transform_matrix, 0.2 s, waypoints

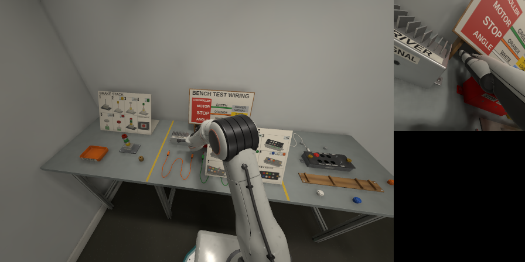R 733 230 836, 25 -9 -96, 95 -16 26, 42, tips 79 148 105, 38 204 138, 6 217 144, -25 206 138, -57 175 120. Base. Head 8 41. Camera 25 170 1578, 75 11 -66, 14 -99 0
matrix: 0.179 0.951 0.252 0.733 0.983 -0.163 -0.085 0.230 -0.040 0.263 -0.964 0.836; gripper: 0.042; thumb: 0.079 0.148 0.105; index: 0.038 0.204 0.138; middle: 0.006 0.217 0.144; ring: -0.025 0.206 0.138; little: -0.057 0.175 0.120
base: 0.000 0.000 0.000
head: 0.141 0.715

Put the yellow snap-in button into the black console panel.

matrix: 0.180 0.950 0.256 0.738 0.983 -0.167 -0.075 0.232 -0.029 0.265 -0.964 0.835; thumb: 0.079 0.147 0.105; index: 0.039 0.204 0.138; middle: 0.006 0.217 0.145; ring: -0.026 0.205 0.138
head: 0.139 0.715
